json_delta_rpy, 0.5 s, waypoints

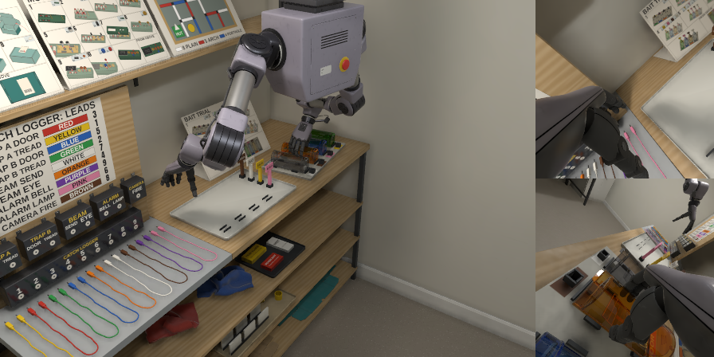R 362 -345 49, 11 4 -99, -34 94 0, 51, tips 15 12 125, 23 79 126, 5 78 126, -14 77 121, -34 75 109. L 246 377 204, 0 0 -100, -100 0 0, 96, tips 15 12 123, 26 -105 124, 5 -106 125, -16 -106 122, -40 -102 103. Base. Camera -1051 1169 1060, 65 -59 -49, -68 -73 -2

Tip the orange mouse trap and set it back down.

{"right": {"position": {"x": 0.0, "y": -0.1, "z": 11.3}, "grip": 0.36, "thumb": {"thumb_x": 1.3, "thumb_y": 17.4, "thumb_z": -3.0}, "index": {"index_x": -1.1, "index_y": -10.8, "index_z": -1.4}, "middle": {"middle_x": 0.0, "middle_y": -6.4, "middle_z": -1.5}, "ring": {"ring_x": -0.1, "ring_y": -3.1, "ring_z": -0.1}, "little": {"little_x": 1.2, "little_y": -3.8, "little_z": 0.0}}, "base": {"forward": 0.0, "left": 0.1, "turn_left": 0.0}}
